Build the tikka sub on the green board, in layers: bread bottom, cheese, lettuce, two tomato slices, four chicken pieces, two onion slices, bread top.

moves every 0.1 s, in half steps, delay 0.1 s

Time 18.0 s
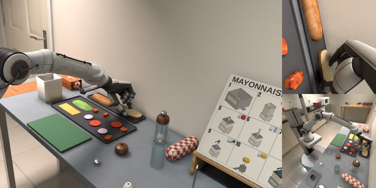C523 R491652545555582484529499596031t521529675i522602673m509561596r486557586l470558578e399566437

R516522492m500500496r500501496l500501497
R514522492m500501497l500501497
R510522492i500501500m500502498r499502498
Rm500502498
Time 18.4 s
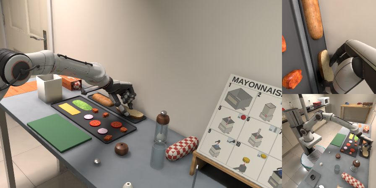C523 R493652544556582484529499596029t517530675i522600673m509561591r486558581l469559574e400567437

Rt505500500m500502498r499502499
Rr500502499
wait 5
Rt505502501i500500501m500500501
R506518492t505509499i501495499
Rt506510499i502494499
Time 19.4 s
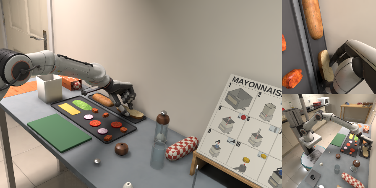C523 R493653544556581485528499596030t517530674i522599672m509564589r486561579l469559572e401567437

Ri501494499
Rm500500499
hold
hold
hold
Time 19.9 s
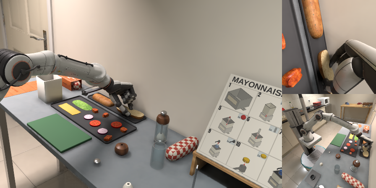C523 R494653544556581484529499596023t517535674i522595672m509564589r486561579l469559572e401567437

R502506496t506503500i501500500
R502496496t505499501i500502501
R502492496t505497501i500504501
R500488496t504496501i500505501
R500484496t502492501i499507501
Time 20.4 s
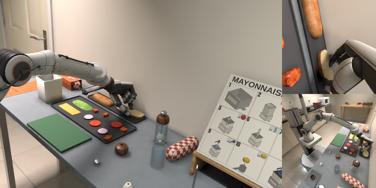C523 R494652544555582484529499596026t520534674i522598672m509564589r486561579l469559572e401567437

R500478496m500500501r500500501
R498470496m500499502l501499501
R494462494m500499502r500499501
R488456490t500494499i500504496m500498516r500496514l501496512
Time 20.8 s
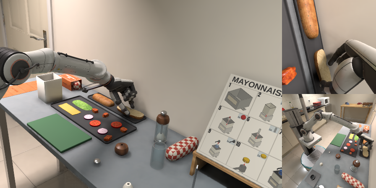C523 R494648543555582484529499596036t522527675i522605673m509564590r486561580l469559573e400565436

R480454484t500499494i501498486
R476454482t501505485i502493484
R478456484t501508482i502490490
R484466488t501506487i501497497
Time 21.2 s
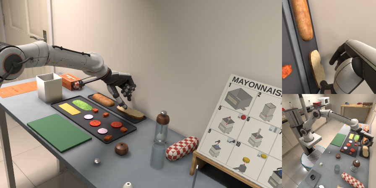C523 R490639541556582485529498596033t522527668i523601660m509562605r486557594l470555584e397559432

R490480490t501508494i500497499
R496492494t499499502i500498499m500500499r500500499
Rt499499503i501496499m500500496r500501496l501501497
Rt500500499i500498500m499500500r500501500l500501500
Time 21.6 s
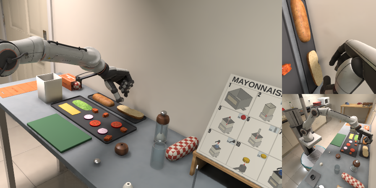C523 R488634539555582485529499596022t523535656i524596656m509562605r486557594l470555585e395556429

Rm500500502r500500501l500500501
hold
Rt501502499
R504506502500498500500t501501502i500501502
R514522510500494500500t500497512i499506510
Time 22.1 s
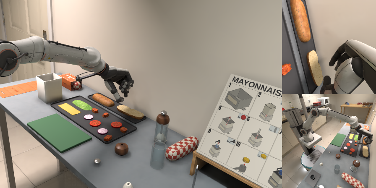C523 R488634540555582485529499596021t524536655i524594656m509562606r486557594l470555585e395556429

R522538516500490500500t498488518i498512515
R522548516502490500500t498487515i498513514
R514548512502494500500t499490507
R506544504i499504503
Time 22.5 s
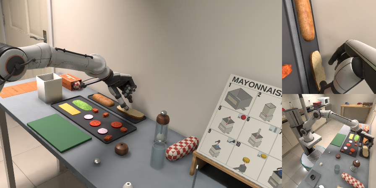C523 R492643543556582488523499597041t522523674i522609674m509562606r486557594l470555585e399561433

R502534498
R500522496i500501500
R500512498t499502499
Rt500502499
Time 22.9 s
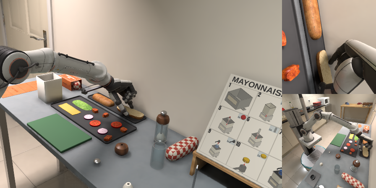C523 R493650544556582488522499597044t522521675i521611675m509562606r486557594l470555585e400564435

Rt499501499
Rt500499500
Rt500499500
R502504496t500501498i500494490
R506516494t501506490i502489481
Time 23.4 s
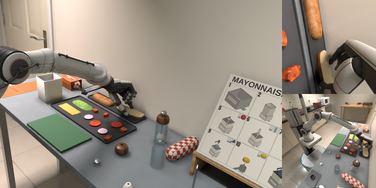C523 R493651544556582488522499597043t522522674i521611675m509562606r486557594l470555585e400564435

R510524492t502510481i501496491
R510522492t500504490i501498493
R508516494t501503492
Rt499500502i500497498m500500499l500500499
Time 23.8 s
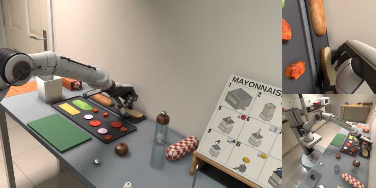C523 R495655543556582488522499597030t522531658i523602659m509562606r486557594l470555585e402566435

Rt501504500i501495499m500500496r500501496l501501497
Rt501505500i501494498m500499495r500500496l501501496
R500504496m500500495r500500496l501501496
Rt503505496i501496498m500500495r500500496l501501496
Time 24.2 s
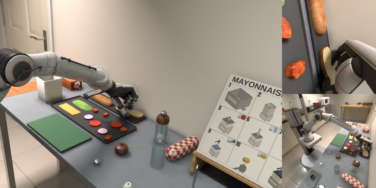C523 R495655543556582488522499597025t521534657i524598656m509561601r486557590l470556581e402566436

Rt502503497i500498499m500500496r500500496
Rt502504497i501497499m500500496r500501496l500500497
R498498496t501508498i501492498m500500496r499501496l500500497
R500496496m500500496r499501496l500501497
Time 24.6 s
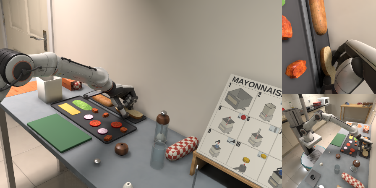C523 R495656543556582488522499597020t523537654i524595655m509562595r486558585l470557577e402566435

Rt501503500i500497500m500500496r500501496l500501497
Rt501499501i500501502m500501497r500502498l500501498
Rm500501500r500501500l500500501
Ri500499501m500501503r499500503l501499503
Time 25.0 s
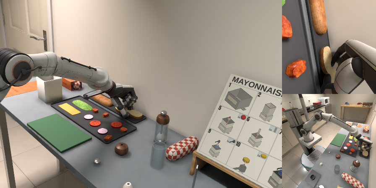C523 R495656543556582488522499597016t524540654i525592656m509562591r486559581l469558573e402566435

Rt500501500m500500505r500499504l501499504
Rm500500505
Ri500501500m500499506r500499503l500499502
R500496498t500501500m500500508r500500503l500500504
